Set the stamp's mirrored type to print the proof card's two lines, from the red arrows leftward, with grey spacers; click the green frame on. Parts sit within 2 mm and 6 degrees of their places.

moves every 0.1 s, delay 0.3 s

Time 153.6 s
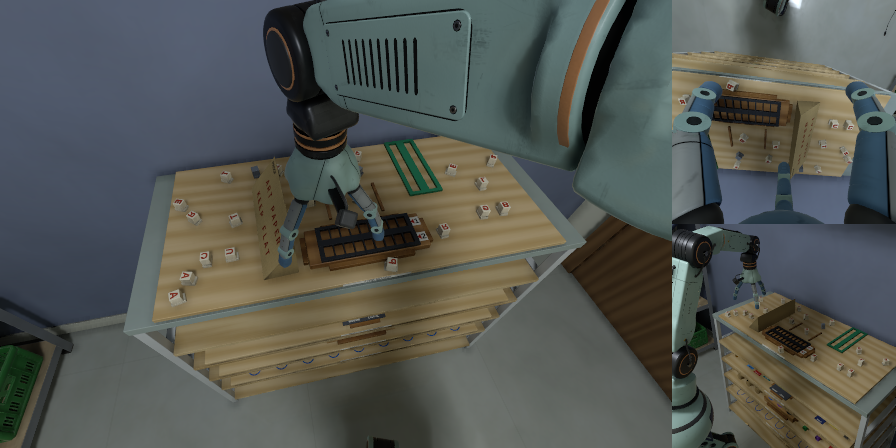C552 R496593325500600499402500519142t500418647i571541647m429541647e542512254

hold
B502502503
B506507510
B511513520
B516520530
B521525538
B525530545
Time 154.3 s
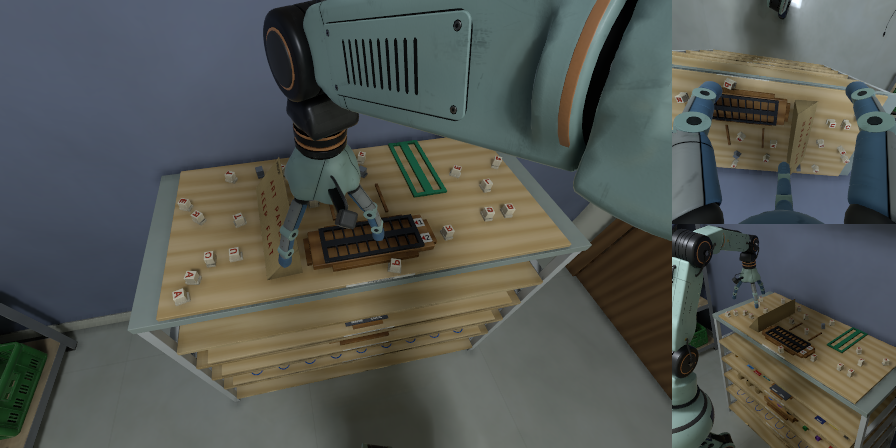C551 R496593325500600500402500519142t500418647i571541647m429541647e543512254

B527534550
B528536553
B529535553
B528535552
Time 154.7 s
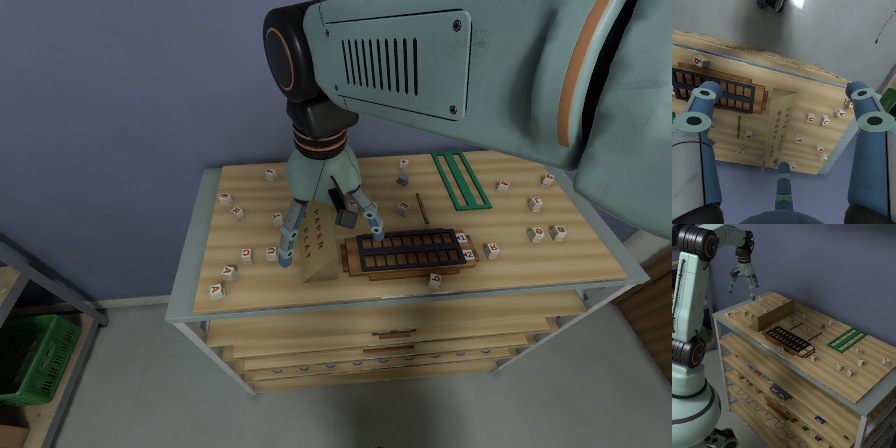C552 R496593325500600499402500519142t500418647i571541647m429541647e542512254

B526533549
B524530545
B521525539
B516519530
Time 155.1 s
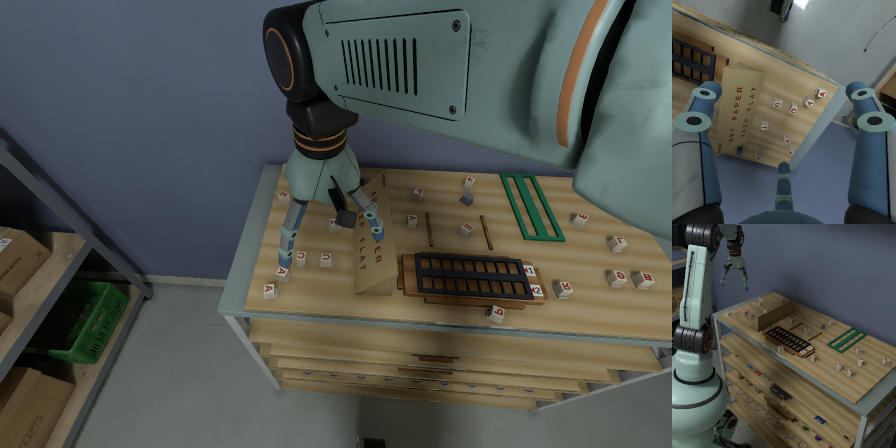C552 R496593325500600499402501519142t500418647i571541647m429541647e544512252

B511513520
B506507510
hold
hold
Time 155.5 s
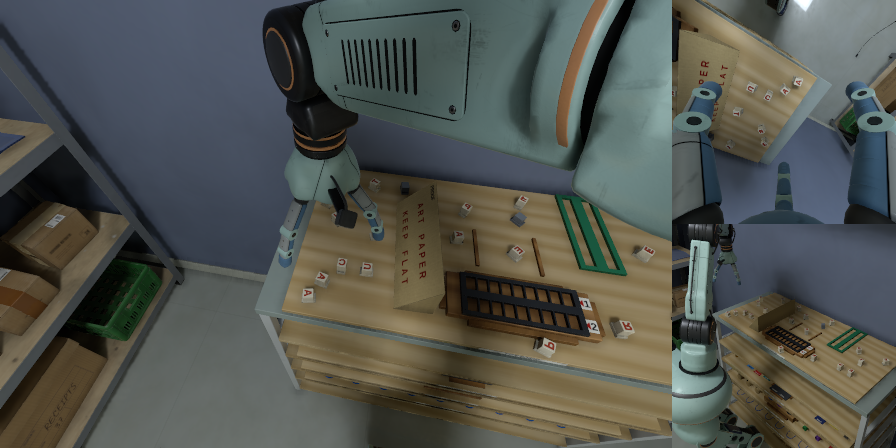C552 R496593325501600499402501519142t500418647i571541647m429541647e543512253

hold
hold
hold
R501509508500511500500t500507500i494497500m506497500
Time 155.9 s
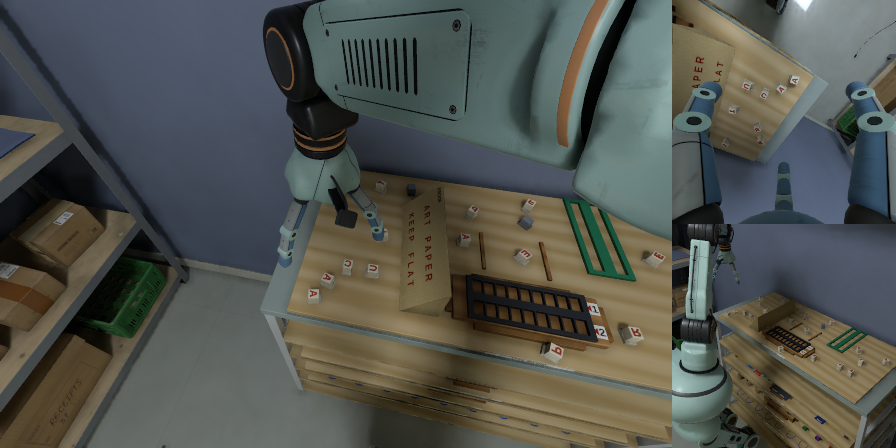C552 R496593325500600499402500519142t500418647i571541647m429541647e542512254

R502518514500524500500t500512500i490494500m510494500
R501521513500536500500t500511500i490494500m510494500
R500520508500545500500t500509499i491495499m509495499
R500519505501548500500t500506500i491495500m509495500
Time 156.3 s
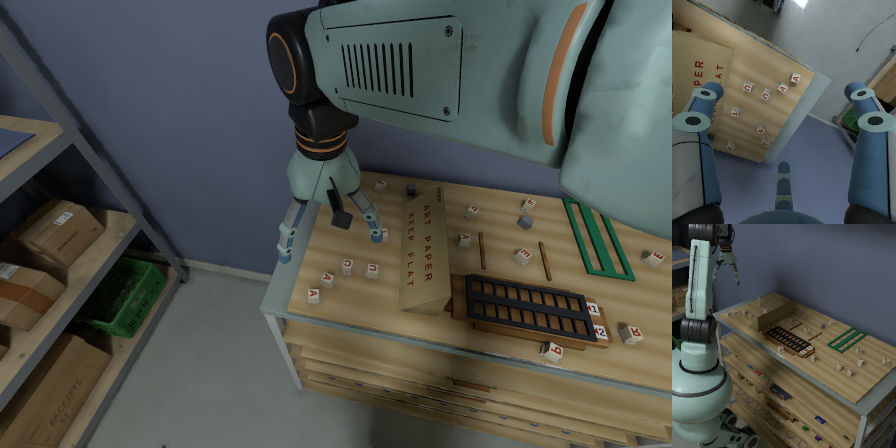C552 R496596327500600499405501530140t500422647i568539647m432539647e542512256

R501520503501548500500t500505500i490495500m510495500
R501520503500549501500t500506500i490494500m510494500
R500519503500548501500t500507500i490494500m510494500
R500519502500548500500t500508500i490494500m510494500
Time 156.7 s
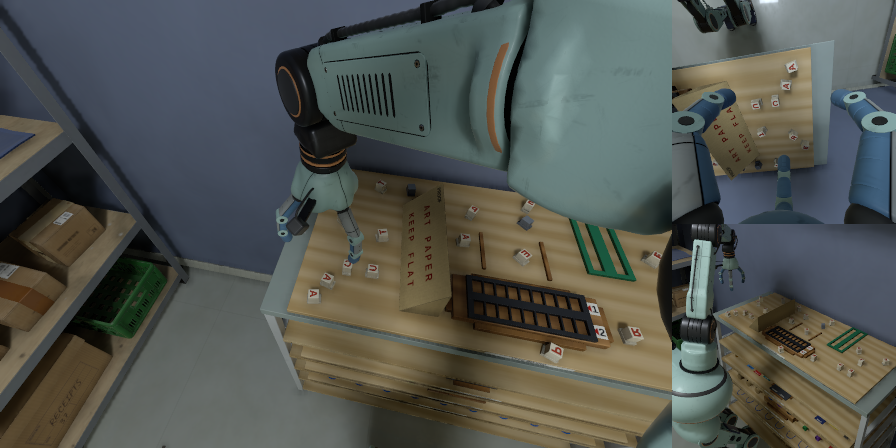C552 R496605331501600500443501582113t500434647i555532647m445532647e540515260

R500520501500549500500t500508500i490494500m510494500
R500519501501548500500t500508500i490494500m510494500
R500520501500548500500t500508500i490494500m510494500
R500520501500549501500t500508500i489494500m511494500
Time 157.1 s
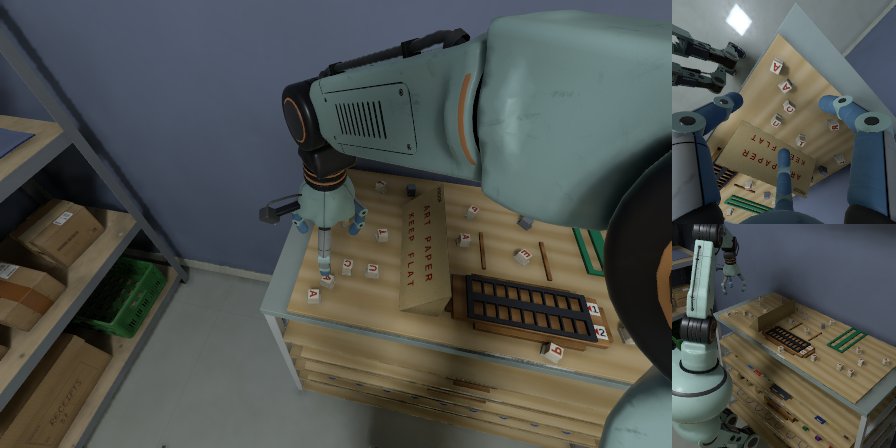C552 R496613332500600499513501599090t500442647i544525647m456525647e538516263

R500519501500548500500t500511500i489494500m511494500
R500521500500548500500t500512500i489494500m511494500
R500523501500546500500t500512500i490494500m510494500
R500522501501534500500t500512500i495497500m505497500
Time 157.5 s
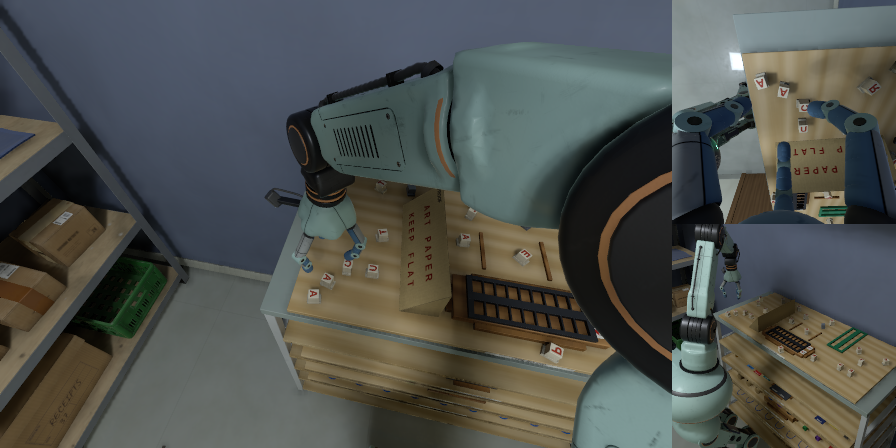C552 R496622332500600500576500565065t500452647i532518647m468518647e537518266

R500520500501520500500t500513500i496498500m504498500
R500511499500509500500t500506499i498499499m502499499
Rt500509497i486492494m514492494
R500500500t500504500i499499500m501499500
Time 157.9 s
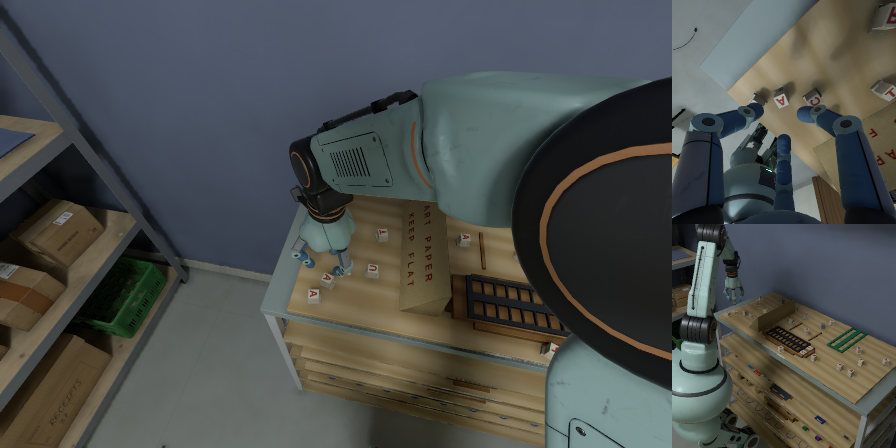C552 R497632332501600500599500513040t500467647i522513647m478513647e535521270

Rt500511497i488493495m512493495
R500502500501500501500t500501502i506503503m494503503
R500510500503500502500t500499501m495503502
R500519500506500503500
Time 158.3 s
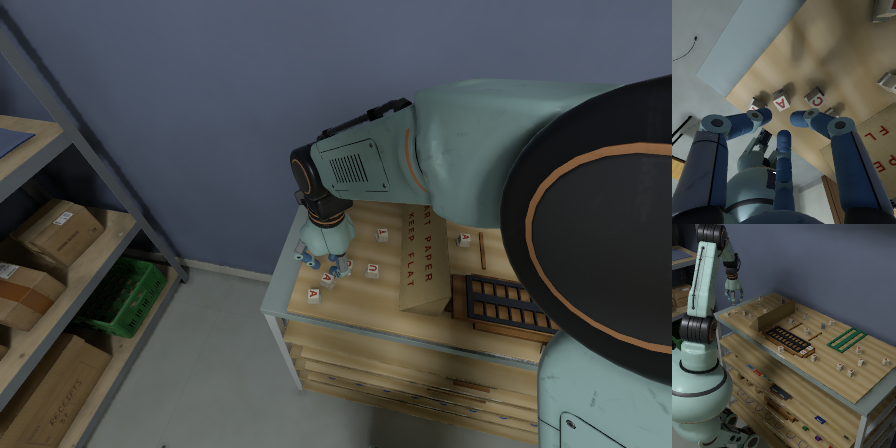C552 R496634332500600500600500508023t500476646i515509645m485509645e534522271

R499525500508500504500i504502501
R499525499509500504500
R500522499506500503500
R500517499t500505500i495497500m504497500
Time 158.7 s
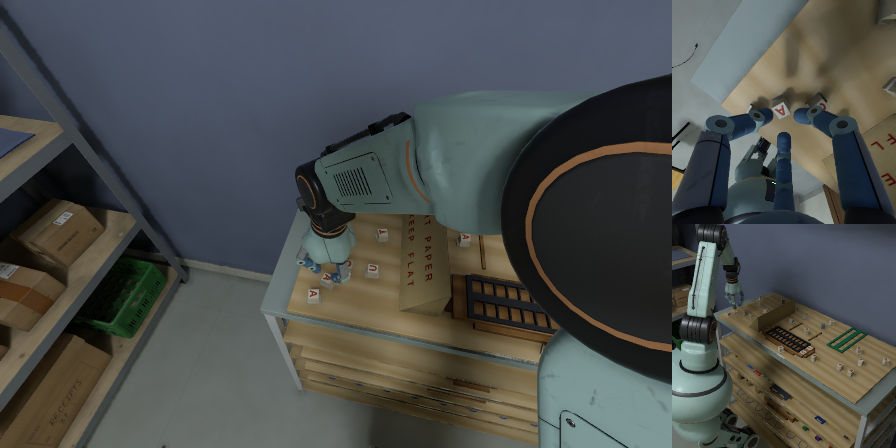C552 R496639333497600506600502508029t500477646i519511647m481511647e534522271

R500510500
Rt500505500m505497500
Rt500501500m501499500
Rt500504498i496498497m505497497
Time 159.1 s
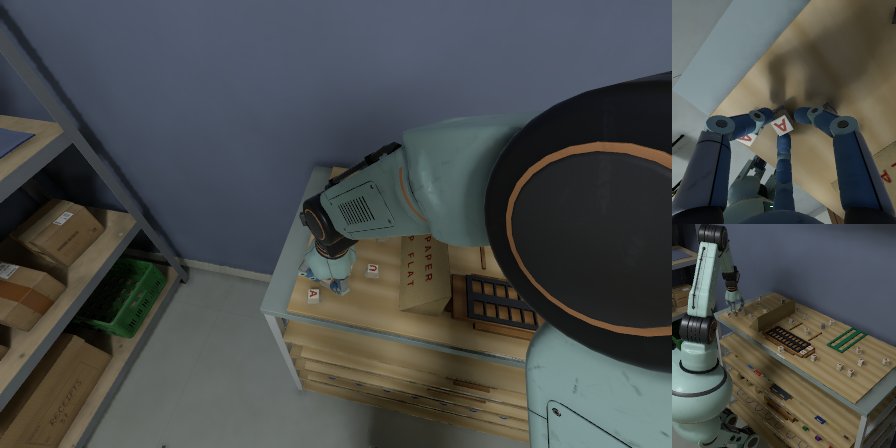C552 R496648332494599513599505508027t500479647i518510647m481511647e534523273

Rt500507497i492496496m509494495
Rt500509496i490495495m512493494
Ri492496496m510492494
Rt500506497i497498498m507494496
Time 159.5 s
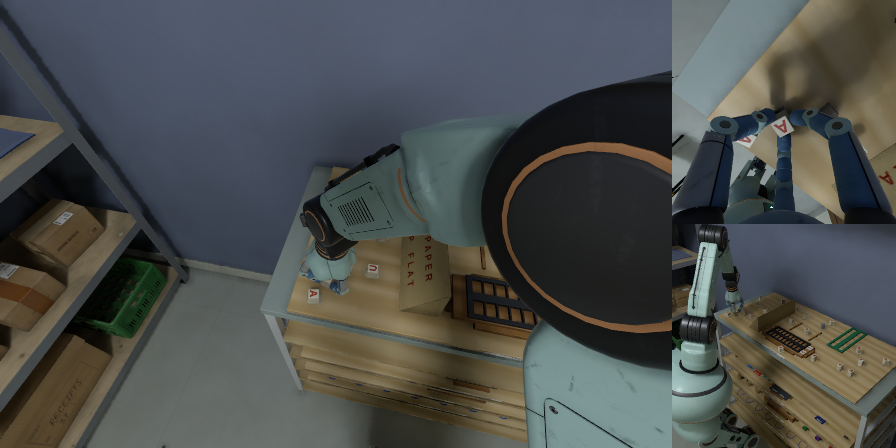C552 R496648332494599512599505508021t500480647i514508646m483510647e533523273

hold
Rm506494497
R500497500
R501485500
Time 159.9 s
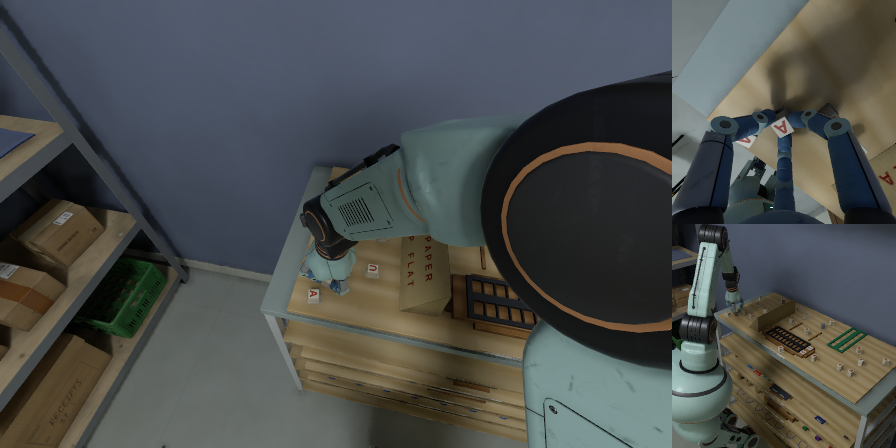C552 R496648332494599512599505508019t500481646i512507645m484510646e533523273

R503469500500499500500
R510454499500495500500
R520446497500489500500m506493496
R536451496500483500500
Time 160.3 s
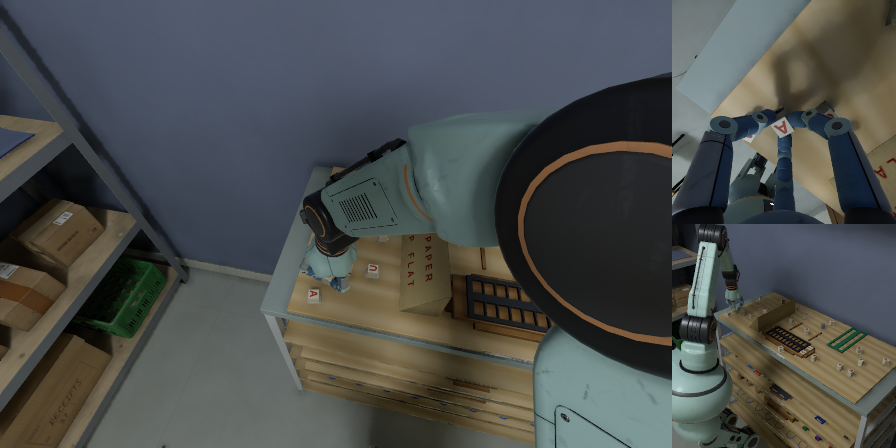C552 R496644332494599513599505509019t500481646i513507645m484510646e534522272

R549462495499477500500t500507497i495497498m508491495
R558476493499473499500t500508497i494497498m509491495
R564488493499471499500
R566496493499471499500i494497497
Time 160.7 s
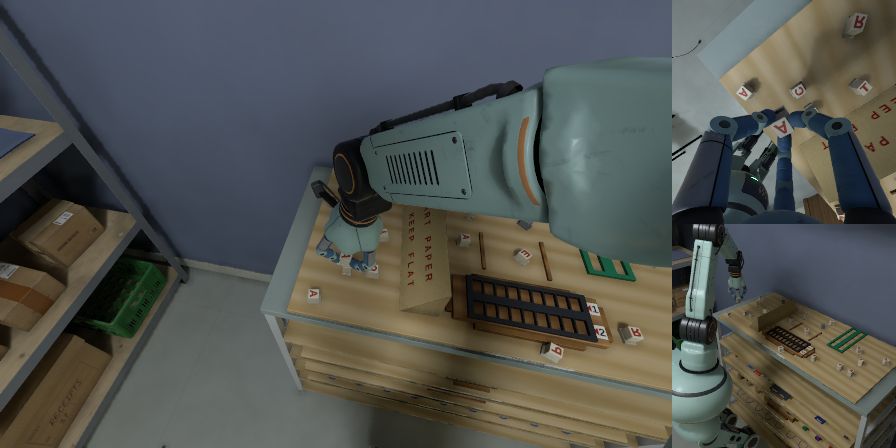C552 R508623331491599511596506528019t500481646i513507645m484510646e544514259

R567500493500471499500m510491495
R567501493500471499500
R567501492499471498500
R566501493499471498500
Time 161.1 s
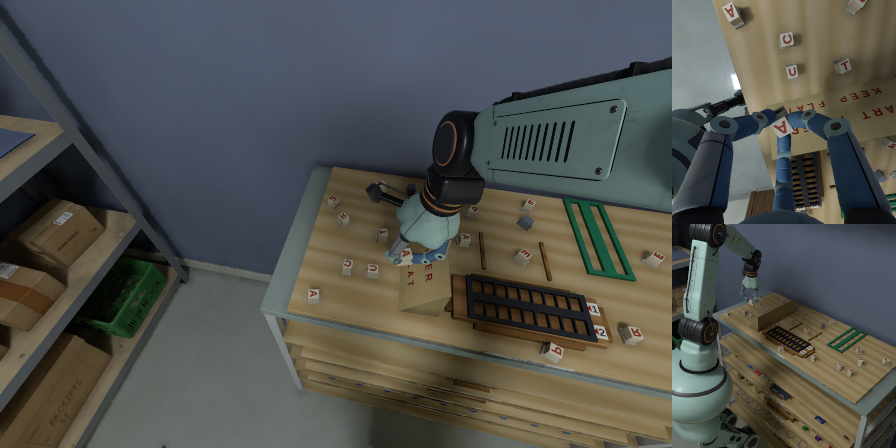C552 R535617328487599506576506565019t500481646i512507645m483510646e552510251

R567501493499470498500
R567501493499471498500
R568502492499471498500
R567502493500471499500t500509496m509490494
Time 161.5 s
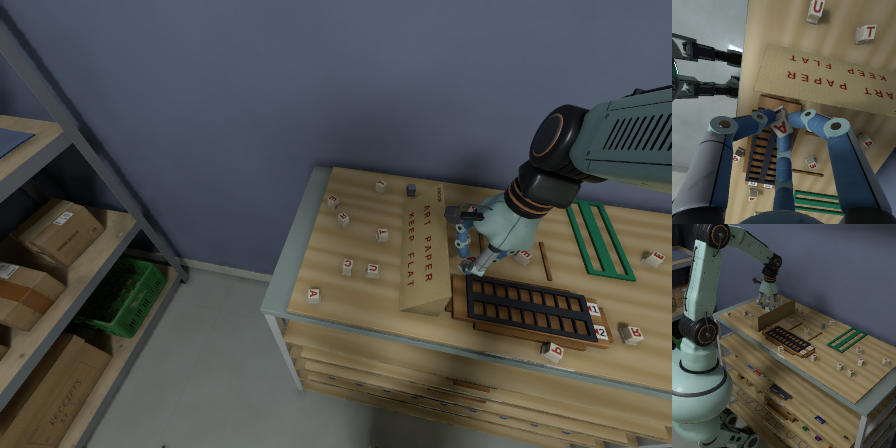C552 R563617325485599500541506591019t500481646i512507645m484510647e557510251

R567504493500471499500
R566509493499474498500
R562515493499479498500i496497498
R551523494499486498500
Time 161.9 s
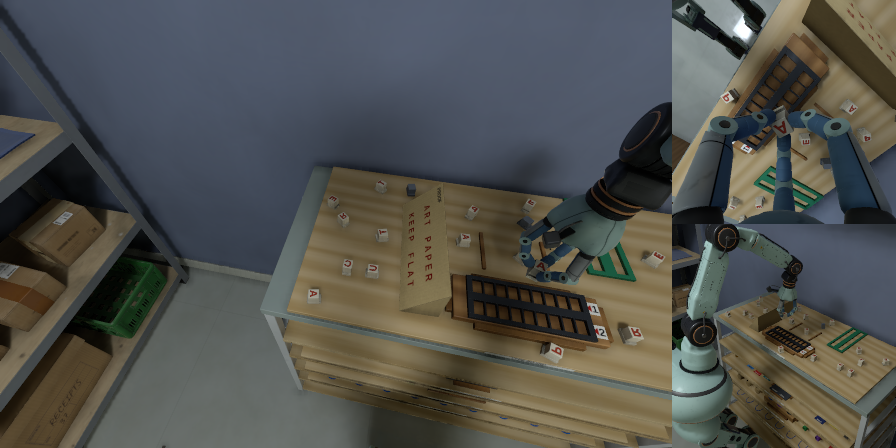C552 R592617322487599494498505600019t500481646i512507645m483509646e564513256

R537530496500492499500
R520529499500496499500
R508524500500498499500
R502514500t500507497i498498499m508492495
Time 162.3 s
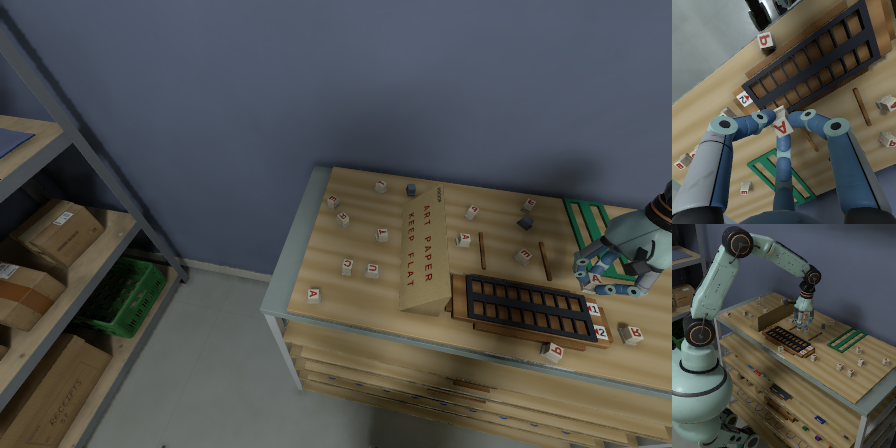C552 R616625319489599491472506596019t500481646i512507645m483509646e575519263

Rt500506498i500499500m506493496
R500500500500500499500
R500500500t500507497
hold
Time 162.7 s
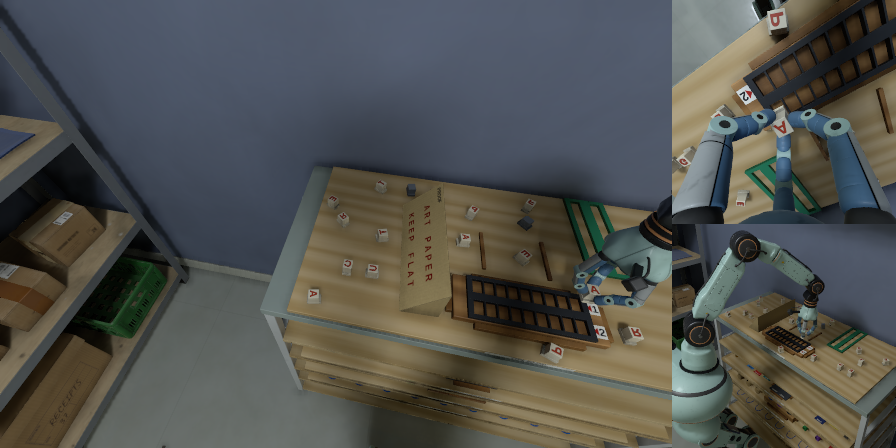C552 R620633318490599490469506595019t500480646i512507645m483509646e580523268

R502501499
R505501499
R504503499
R502505500
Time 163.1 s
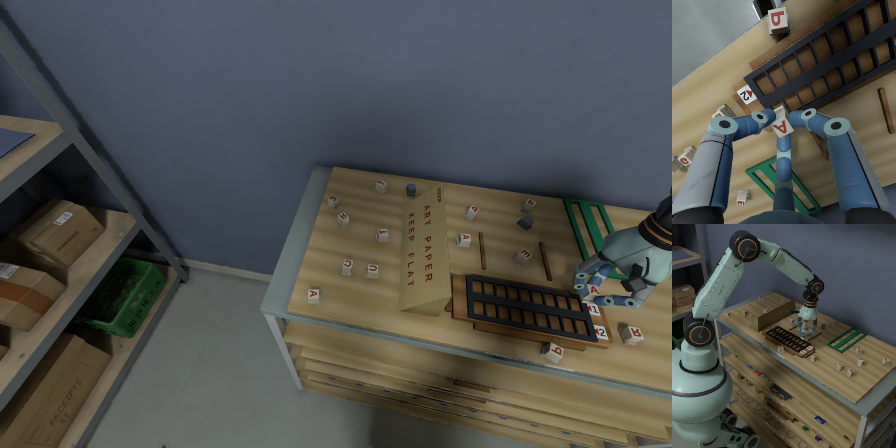C552 R620633318491599490469506595020t500480646i513507645m483509646e580523268

R500506500
R500505500
R500505500
R500506500
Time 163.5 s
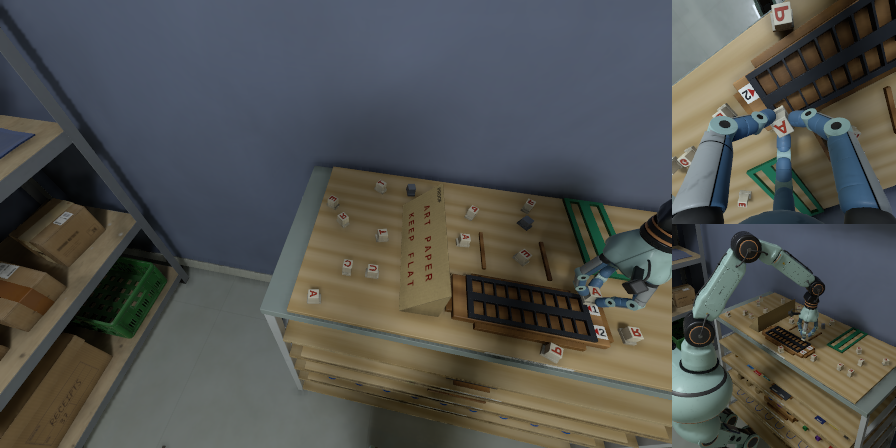C552 R621635318491599490469506595020t500480646i513507645m483509646e581523268

R500506500
R500506500
R500506500
R500505500
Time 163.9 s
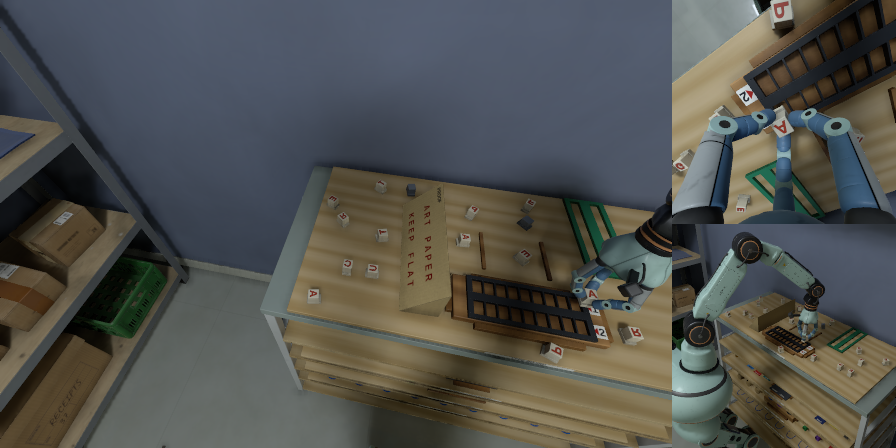C552 R621637318491599490469506595020t500480646i513507645m483509646e581524269

R500505500
R500506500
R500506500
R500506500
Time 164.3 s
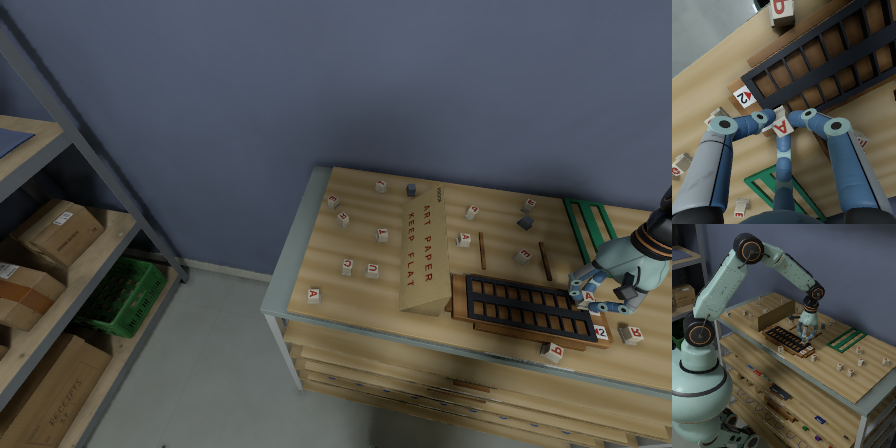C552 R621640318491599490469506595020t500480646i513507645m483509646e582525270

R500506500
R500506500
R500504500t500508497i498499499m507492496
R500502500
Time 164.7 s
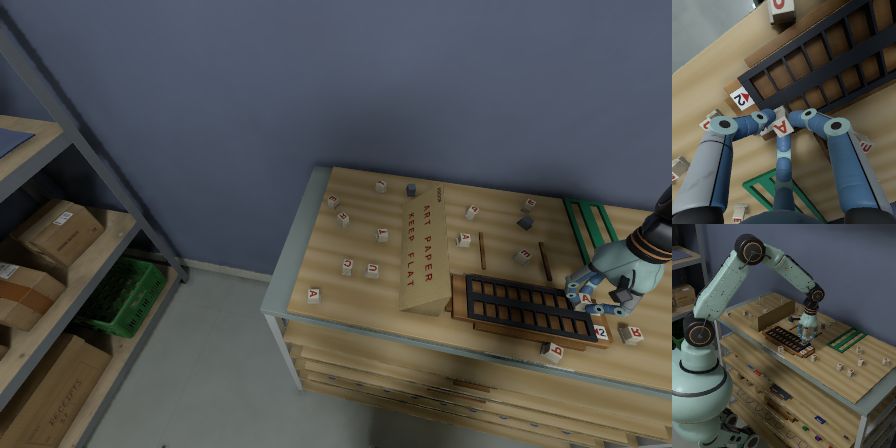C552 R621642318491599490469506595020t500481646i513507645m483510646e583526271

hold
hold
hold
Rt500504499i499499500m504495498
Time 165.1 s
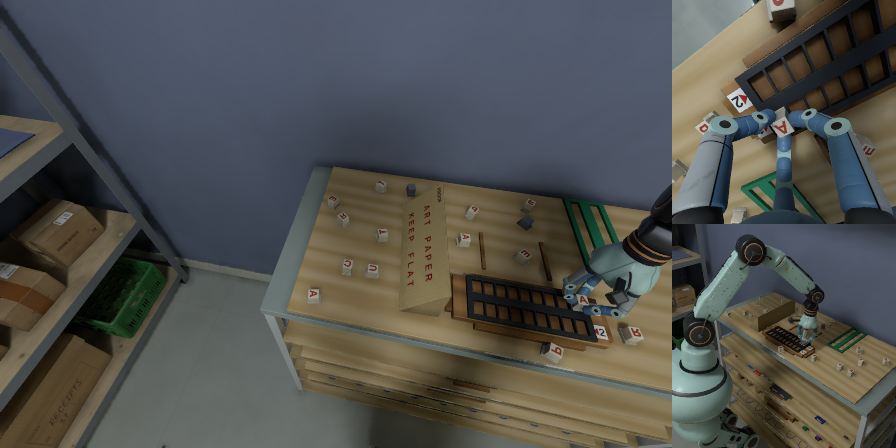C552 R621644318491599490469506595019t500481646i513507645m483510646e583527272

Rt500500499i499500500m501500500
Rt500498500i502501500m498501500
Rt500497500i503502500m497502500
hold
hold
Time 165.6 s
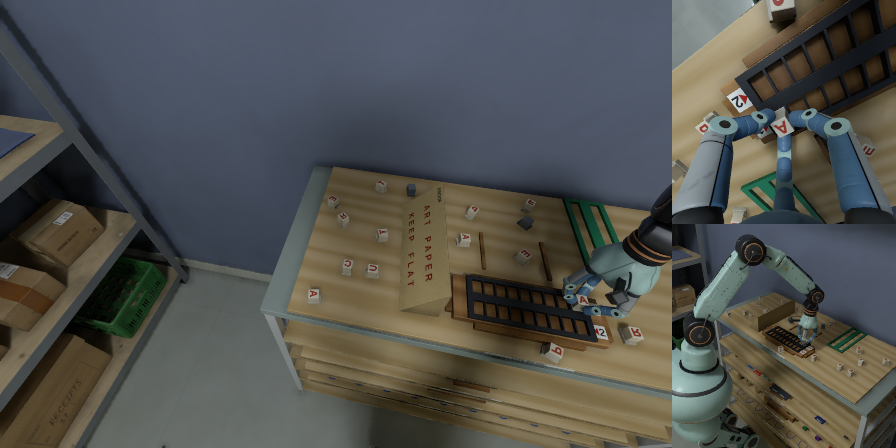C552 R621644318491599490469506595021t500480646i513508646m483511647e583527272

Ri504502500m499500500
Ri504502501
R500492500t500499500
R500478500
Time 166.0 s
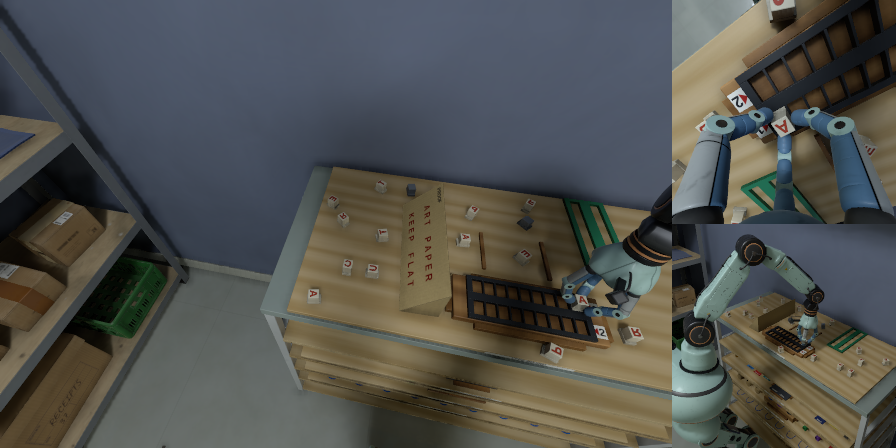C552 R621644318491599490469506595027t500477646i516509646m481512647e583527272

R491465503500502500500i501501500
R477459510500507500500i501501500
R463463518500514499500
R452476524501523499500
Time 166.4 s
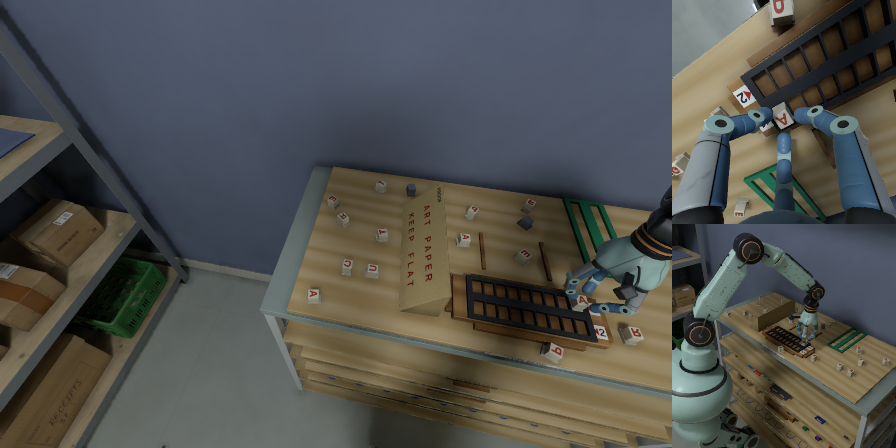C552 R621637318491599491469506595030t500477646i519511646m480512647e582525270

R445488527501530499500
R443495527501535499500
R442499528501538499500
R442500528501539499500
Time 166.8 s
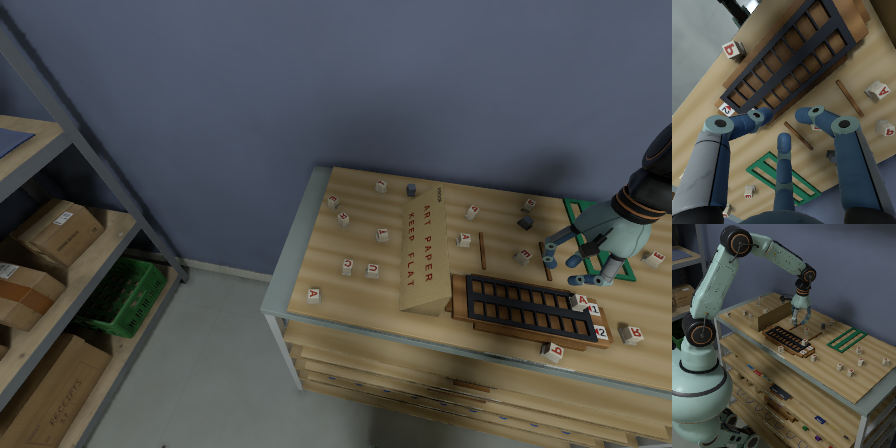C552 R604624327491599494495506600031t500476646i520512646m480512647e572519265

R442500528501539499500
R442501528501538499500
R442501528501538499500
R442501529500539499500
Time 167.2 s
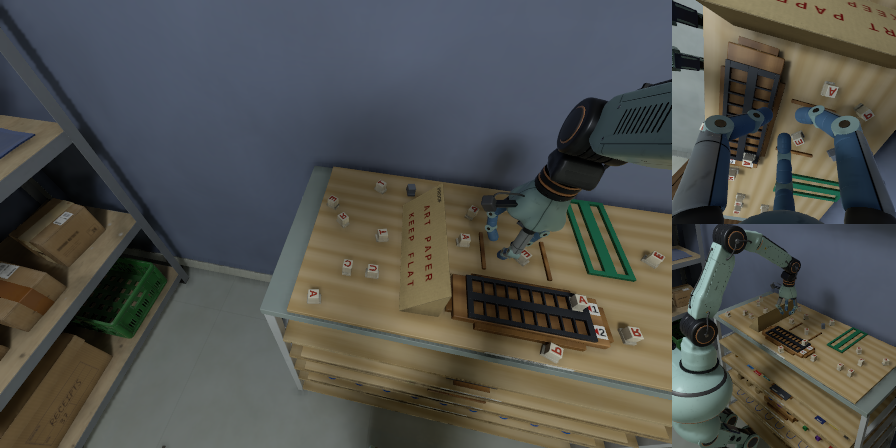C552 R578623339493600499550504587031t500476646i520512646m480512647e564517266

R441501529499540499500
R441501529499539499500
R442501528499538500500
R442501529499539500500
